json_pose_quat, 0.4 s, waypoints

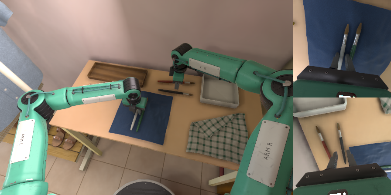R 690 -177 82, 1 0 -100, -99 16 -1, 31. L 557 32 16, -1 0 -100, -21 -98 0, 20. Base. Camera 173 -84 751, 54 8 -84, 6 -100 -6
{"right": {"position": [0.690, -0.177, 0.082], "rotation": [0.001, -0.647, 0.763, -0.004], "gripper": 0.031}, "left": {"position": [0.557, 0.032, 0.016], "rotation": [0.001, 0.995, -0.104, -0.003], "gripper": 0.020}, "base": [0.000, 0.000, 0.000]}

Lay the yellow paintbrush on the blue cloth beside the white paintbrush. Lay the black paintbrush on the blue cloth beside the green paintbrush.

{"right": {"rotation": [0.001, -0.648, 0.762, -0.005]}, "left": {"position": [0.571, 0.054, 0.066], "rotation": [0.001, 0.999, -0.036, -0.003]}}
